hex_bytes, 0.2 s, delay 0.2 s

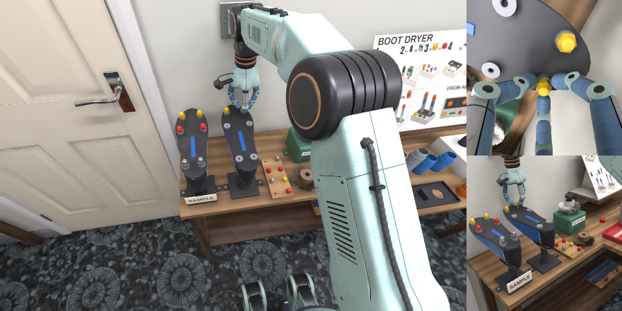R 35 446 555, 1 100 0, -4 0 100, 21, tips 0 -19 147, 16 9 146, -17 9 147. Base. Head -9 52. Camera 647, 0 79 62, 100 0 0

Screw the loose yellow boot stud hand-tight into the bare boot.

800800800802809283D598008008007FF80C80C800800800800800800800800
